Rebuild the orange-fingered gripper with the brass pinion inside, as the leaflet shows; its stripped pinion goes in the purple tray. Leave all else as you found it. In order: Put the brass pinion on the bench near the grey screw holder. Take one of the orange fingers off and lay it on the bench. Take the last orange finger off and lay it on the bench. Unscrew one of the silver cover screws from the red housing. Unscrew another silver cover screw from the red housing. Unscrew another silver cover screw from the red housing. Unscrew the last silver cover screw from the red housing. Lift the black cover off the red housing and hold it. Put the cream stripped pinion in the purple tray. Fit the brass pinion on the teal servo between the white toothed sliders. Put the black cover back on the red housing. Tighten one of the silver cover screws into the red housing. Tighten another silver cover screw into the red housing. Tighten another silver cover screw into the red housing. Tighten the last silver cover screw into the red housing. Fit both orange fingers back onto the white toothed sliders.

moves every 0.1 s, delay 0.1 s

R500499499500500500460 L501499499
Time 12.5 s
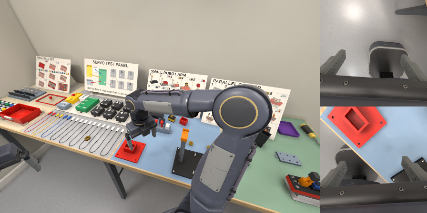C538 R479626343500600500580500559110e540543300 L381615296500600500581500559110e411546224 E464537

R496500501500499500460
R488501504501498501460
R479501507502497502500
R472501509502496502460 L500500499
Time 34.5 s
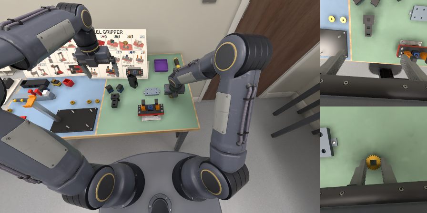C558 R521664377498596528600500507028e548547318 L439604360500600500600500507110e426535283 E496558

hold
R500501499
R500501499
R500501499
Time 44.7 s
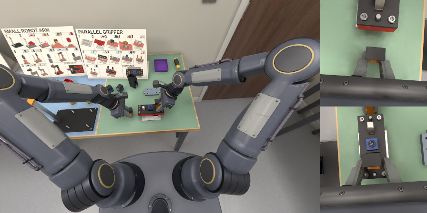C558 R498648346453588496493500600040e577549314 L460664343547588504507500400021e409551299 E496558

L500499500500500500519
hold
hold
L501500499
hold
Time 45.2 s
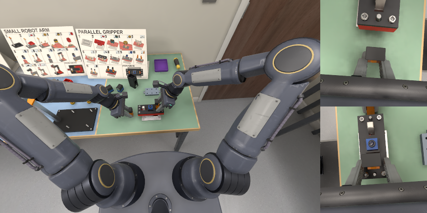C558 R498648346453588496493500600040e577549314 L460664344547588503507500400024e409551299 E496558

hold
L497493499
L491481498
L485471498
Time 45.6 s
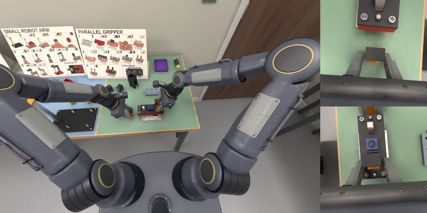C558 R498648346453588496493500600040e577549314 L460664344547588503507500400040e409551298 E496558

L482464498500500501500
L484463498500500503500
L489464498500500507500
L497469499499500509500
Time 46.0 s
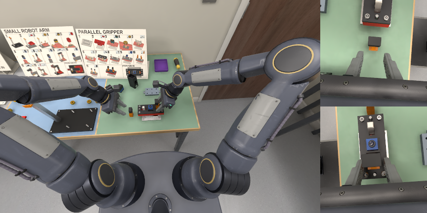C558 R498648346453588496493500600040e577549314 L453650343545589504508500400040e410543286 E496558

L506475500499500508500
L516485501499500506500
L527493501
L539499502
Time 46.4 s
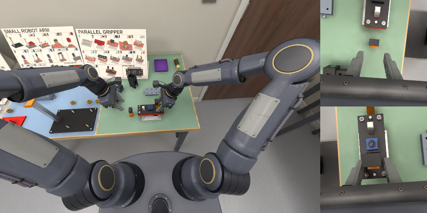C559 R498652344453588497493500600040e577553311 L455643341534594503507500400040e416542278 E496558

L548501502
L551502503
L546502502
L537505502
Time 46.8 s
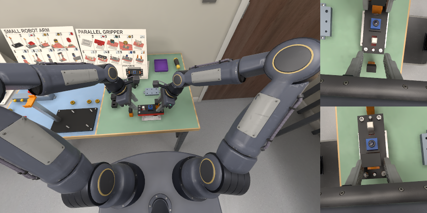C558 R498648347453588496493500600040e577549314 L473639345534594502508500400040e421539288 E496558

L529511501
L521518501
L515522501
L508519500
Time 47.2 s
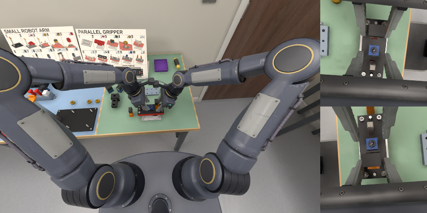C558 R498648346453588496493500600040e577549314 L486644346534594502508500400040e427541297 E496558

L504511499
hold
hold
L500500499
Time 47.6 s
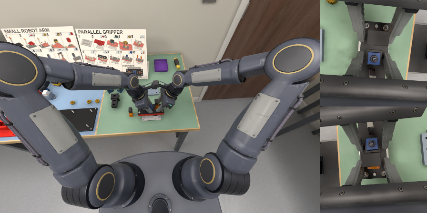C558 R498648346453588496493500600040e577549314 L489650346534594503508500400040e429543301 E496558

hold
hold
R500500499500500500460
hold
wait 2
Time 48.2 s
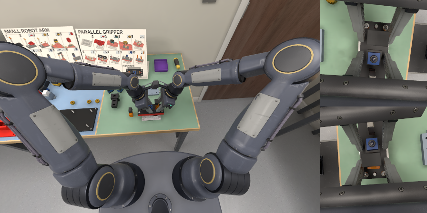C558 R498648346453588496493500600040e577549314 L489650346534594503508500400040e429543301 E496558

hold
hold
L500501499
L500504499
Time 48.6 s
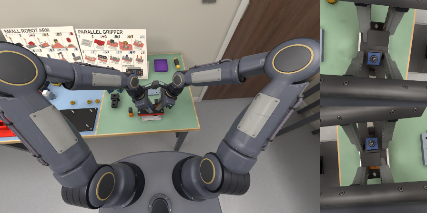C558 R498648346453588496493500600021e577549314 L489650346534594503508500400040e429543301 E496558

L500506499
L500507499
R500499500 L500508499
R500497500
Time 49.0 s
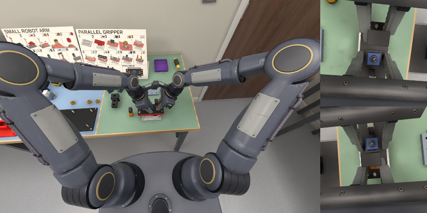C559 R498652344453588497493500600021e577553311 L489654343534594503507500400040e429547299 E496558

R500495500
R500493500
R500493499
R500494499
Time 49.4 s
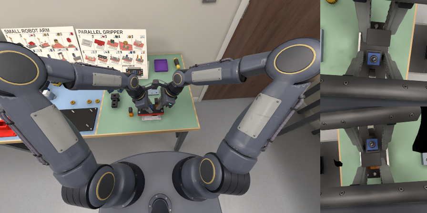C559 R498650344453588497493500600021e577552310 L489654343534594502507500400040e429547299 E496558

R500495499
R500497500
hold
hold
hold
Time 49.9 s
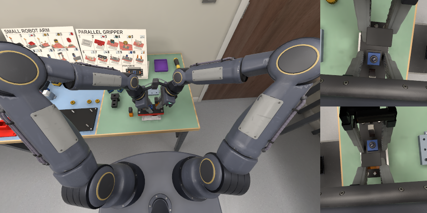C559 R498649344453588497493500600021e578552309 L489654343534594502507500400040e429547299 E496558

hold
hold
R499499500
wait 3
R500491499 L500505499
R501484499 L499501499
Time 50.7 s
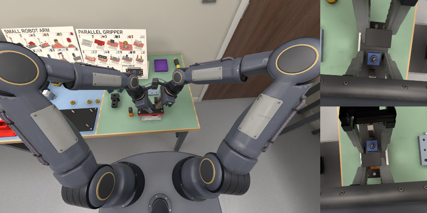C559 R498649344453588497493500600021e577552309 L489654343534594502507500400040e429547299 E496558

R506486499 L496492499
R513492500 L493482498
R523496500 L491477497500497501500
R531499501 L489479497499493503500
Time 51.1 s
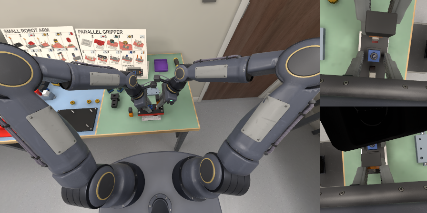C558 R500640347453588496493500600021e579546308 L487647345534594502508500400040e428542299 E496558

R532504501 L486488495497483507500
R529509502 L483496492495473511500
R522518501 L482500490493468513500
R514526500 L482502490493467513500
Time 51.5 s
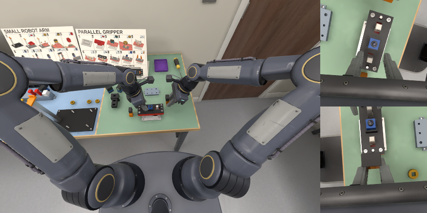C558 R513641348453588496493500600021e586546303 L482642344524597505531497405040e430537291 E496558

R507534500 L481503489493466513500
R502537500 L482503489494469513500
R500536499 L488502492496479509500e516497500
R499530499 L495500496498490504500
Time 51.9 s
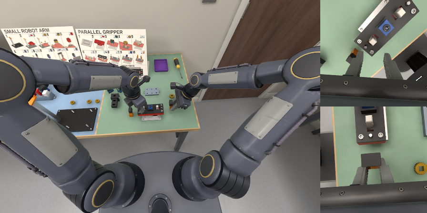C559 R517659345453588496493500600021e588556307 L474646337503600502572499430040e437538286 E496558

R499521499
R500510499
R500503499
R500500499
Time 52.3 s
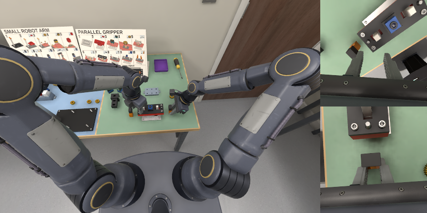C558 R516665348453588496493500600021e587557316 L473643339500600500578501437040e440534288 E496558

hold
hold
R500499499500500500519 L500500499500500500476
hold
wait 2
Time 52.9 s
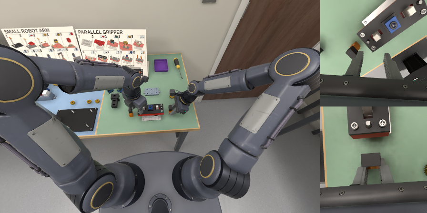C558 R516665348453588496493500600021e587557316 L473643339499600500578501437039e440534288 E496558

hold
hold
R503494500
R509483500
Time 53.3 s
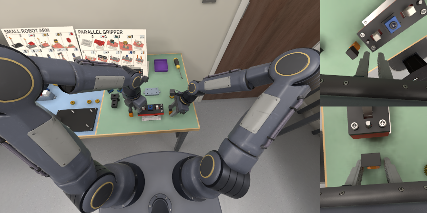C558 R517665348453588496493500600040e587557316 L473643339499600500578501437016e440534288 E496558

R514472500 L499503499500505500500
R518466500500501500500 L499510500500513500500
R521466498499508498500 L499516500500518500500
R523471494496518495500 L499517500500520500500
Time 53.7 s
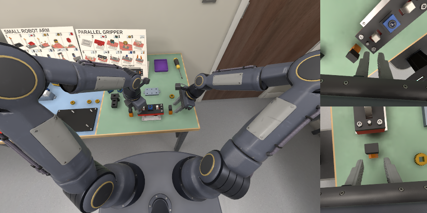C559 R524656345453588498495500600040e591555304 L473650336499600500569500428016e440538287 E496558

R525475491493528492500 L499513500500516500500
R526479489492534491500 L499508500500510500500
R526481488491536491500
R526482487491537490500
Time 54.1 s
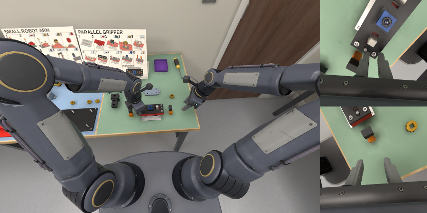C559 R534646342465593506538508592040e586543287 L473655336499600500554500416016e440540292 E496558

R526482487491537490500
R527481487491538490500
R528481486491537490500
R527482485491536490500
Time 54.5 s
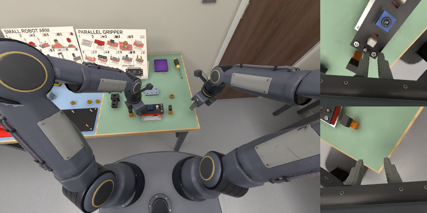C559 R546638336483598508582510557040e581537273 L472655336499600500554500416016e440540292 E496558

R524483487492534490500
R521485488493529491500
R514489491495520494500
R507494495497511497500
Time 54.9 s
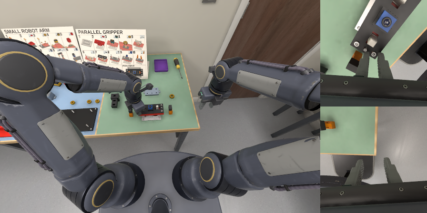C559 R556632331498600501599502514040e579536265 L472655336499600500554500416016e440540292 E496558

R502498498499504499500
hold
R500499499
R500499499500500500500
hold
L500500499500501500484
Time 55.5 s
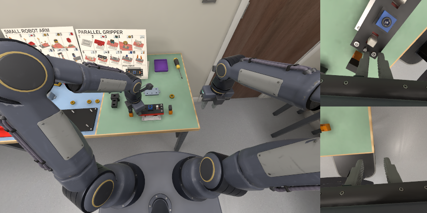C559 R557631331500600500600500507040e579536264 L472655336499600500554500416016e440540292 E496558

hold
hold
hold
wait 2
L500499498500487499500
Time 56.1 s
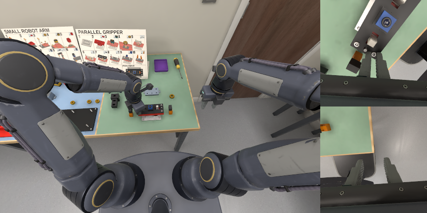C559 R557631330500600500600500507040e579536264 L473655336499600500553500415009e440541292 E496558

L500500497501464499500
L501500497500448500500
L502500497500443500500
L502500497500442500500
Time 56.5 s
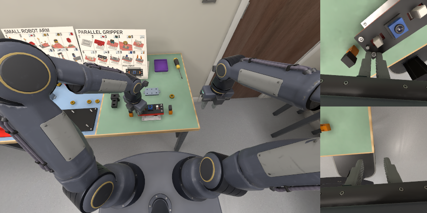C559 R557631330500600500600500507040e579536264 L473655336500600500585500447009e443539290 E496558

L503500498500442500500
L503500499500441500500
L503500499500442499500
L502500500500442499500
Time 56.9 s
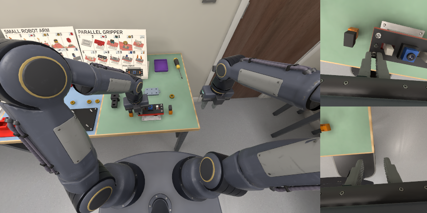C559 R557631330500600500600500507040e579536264 L474655336499600501595500530009e451538288 E496558

L502500500500442499500
L502500500500454500500
L501500499500478500500
hold
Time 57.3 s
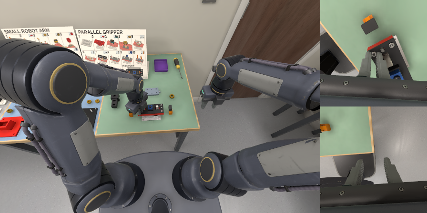C559 R557631330500600500600500507040e579536264 L475655336499600500545500589009e460538286 E496558

hold
L500500499500500499510
L500500499500500499507
hold
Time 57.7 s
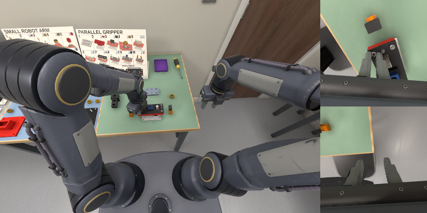C559 R557631330500600500600500507040e579536264 L475655337500600501540500592009e460538286 E496558

hold
L500499499500504500500
L499499498500524500500
L498499498500546500500
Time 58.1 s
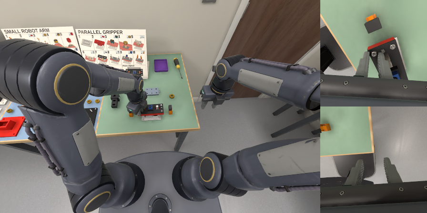C559 R557631331500600500600500507040e579536265 L475655336500600500542500591016e460538286 E496558

L497500498500557500500
L497500498500559500500
L497499498500558500500
L496499499500560501500
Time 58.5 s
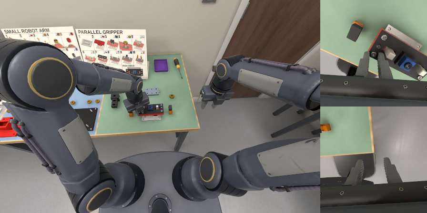C559 R557631331500600500600500507040e579536265 L474655336500600500592500538016e451538288 E496558

L496499499500559500500
L497500500500558500500
L497500501500558500500
L498499501500555500500
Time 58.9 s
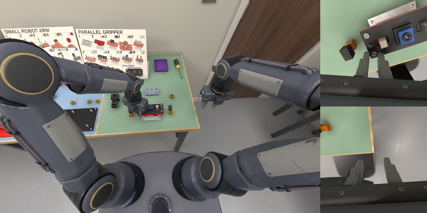C559 R557631331500600500600500507040e579536265 L473655336500600500588500453016e443539291 E496558

L499499500500535500500
L499499500500512500500
hold
hold
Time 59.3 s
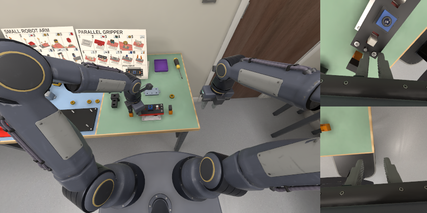C559 R557631331500600500600500507040e579536264 L472655336500600500553500415016e439541292 E496558

L500500499500500500490
hold
hold
hold
hold
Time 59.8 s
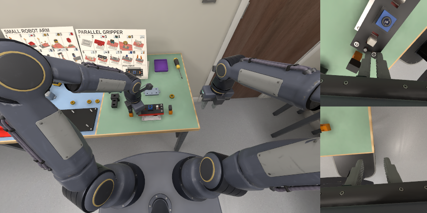C559 R557631331500600500600500507040e579536265 L472655336500600500553500415010e439541292 E496558

hold
L500499499501496500500
L500499498501476500500
L501499497500454500500e517495493
L502499497500443500500
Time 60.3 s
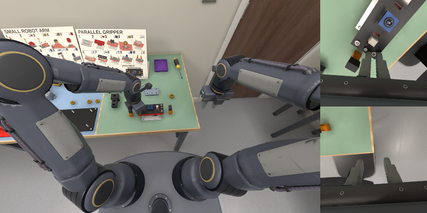C559 R557631331500600500600500507040e579536265 L472655336500600500564500423009e440540292 E496558

L502499498500441500500
L503499499500441500500
L503499499500441500500
L503499500500441500500
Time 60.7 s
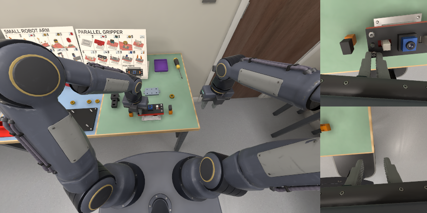C559 R557631331500600500600500507040e579536264 L473655336500600500600500498009e448538289 E496558

L502499500500441500500
L502499501500442500500
L501499501500446500500
L501499501501465500500
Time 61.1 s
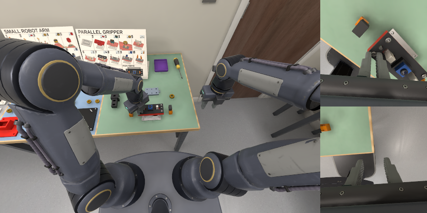C559 R557631331500600500600500507040e579536264 L475655336500600500566500575009e457538287 E496558

hold
hold
L500499499500500500500
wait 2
L500499499500501500510
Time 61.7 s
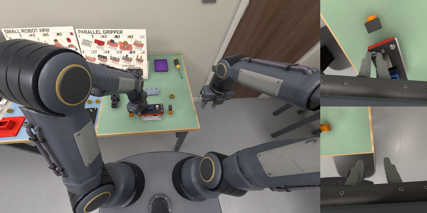C559 R557631331500600500600500507040e579536264 L475655337500600500540500592009e461538286 E496558

L500499499500501500507
hold
hold
hold
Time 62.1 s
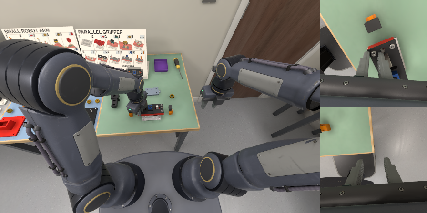C559 R557631331500600500600500507040e579536264 L475654337500600500541500591016e461538286 E496558

hold
L499500499500504500500
L498500498500524500500
L498500497500545500500
L497499497500555500500
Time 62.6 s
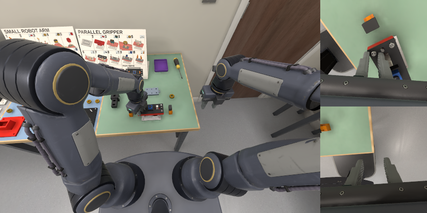C559 R557631331500600500600500507040e579536265 L475655336500600500554500584016e459538286 E496558

L497499498500558500500
L497499498500559500500
L497500499500559500500
L497500500500558500500
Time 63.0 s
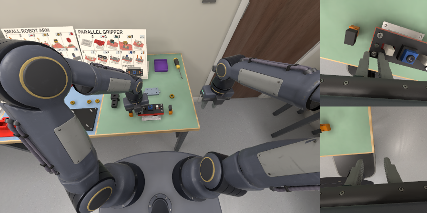C559 R557631331500600500600500507040e579536264 L474655336500600500599500516016e449538288 E496558

L497500500500559500500
L497499500500558501500
L497499501500555501500
L498499501500535500500
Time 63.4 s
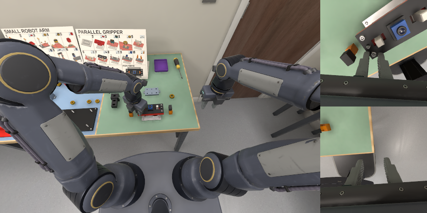C559 R557631331500600500600500507040e579536264 L473655336500600500577500436016e442540291 E496558

hold
hold
L500500499500500500500
L500500499
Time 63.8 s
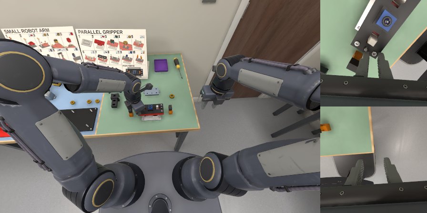C559 R557631331500600500600500507040e579536264 L472655336500600500553500415016e439541292 E496558

L500499499500500500490
hold
hold
hold
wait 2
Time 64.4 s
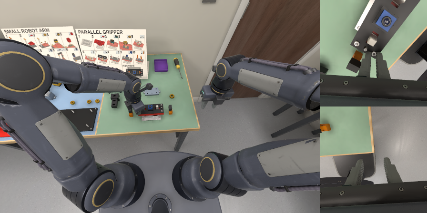C559 R557631331500600500600500507040e579536264 L472654336500600500553500415009e439541292 E496558

L500500499500496500500
L501500498500476500500
L502500498500454500500
L502500498500444500500
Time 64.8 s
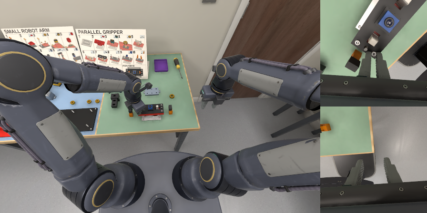C559 R557631331500600500600500507040e579536265 L472654336500600500565500424009e440540291 E496558

L503500498501442500500
L503500499501440500500
L503500500500441500500
L503500500500441500500e523498494
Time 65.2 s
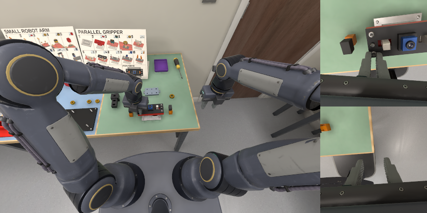C559 R557631331500600500600500507040e579536265 L474654336500600500600500497009e447538289 E496558

L502500501501441500500
L502500501501441500500
L502500502501445500500
L501500501500465500500
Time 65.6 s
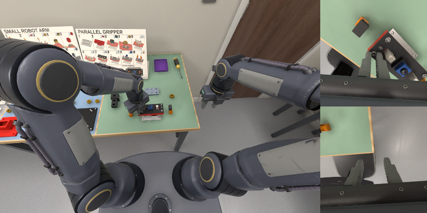C559 R557630331500600500600500507040e579536265 L475654336499600500567500575009e457538287 E496558

L500500500500487499500
hold
hold
L500500499501501500507
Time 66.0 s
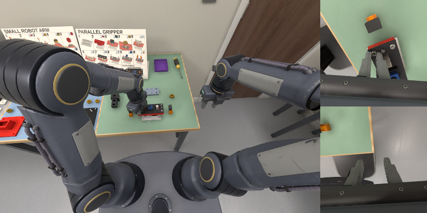C559 R557630331500600500600500507040e579536265 L475654337500600500540500592009e460538286 E496558

hold
hold
L500500499500500500500
hold
